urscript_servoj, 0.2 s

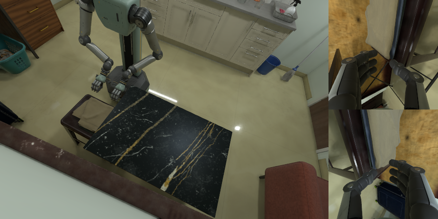R joints 24 11 -93 85 69 -53 27, 508 18 572, 84 0 -54, 54 1 84, 28, tips 0 -24 145, 23 22 146, 0 22 146, -23 22 146. L joints -18 24 -27 107 24 -29 17, 504 215 571, 84 0 -54, -54 0 -84, 29, tips 0 24 145, 23 -22 146, 0 -22 146, -23 -22 146. Torso joints 583. Base. Camera 1064 766 1709, -51 -9 -85, -41 90 15
servoj([0.4153, 0.1972, -1.6157, 1.4862, 1.2120, -0.9275, 0.4790]) # right
rq_move(198) # right
set_thumb([0.000, -0.024, 0.145]) # right
set_index([0.023, 0.022, 0.146]) # right
set_middle([0.000, 0.022, 0.146]) # right
set_ring([-0.023, 0.022, 0.146]) # right
servoj([-0.3184, 0.4109, -0.4723, 1.8725, 0.4200, -0.5062, 0.2984]) # left
rq_move(197) # left
set_thumb([0.000, 0.024, 0.145]) # left
set_index([0.023, -0.022, 0.146]) # left
set_middle([0.000, -0.022, 0.146]) # left
set_ring([-0.023, -0.022, 0.146]) # left
set_torso([0.583])
set_base([0.000, 0.000, 0.0000])

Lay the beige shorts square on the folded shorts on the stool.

servoj([0.4286, 0.2321, -1.5946, 1.5961, 1.2462, -1.0085, 0.3931]) # right
set_middle([0.000, 0.022, 0.147]) # right
servoj([-0.3214, 0.4148, -0.4642, 1.9569, 0.4156, -0.6296, 0.2737]) # left
rq_move(196) # left
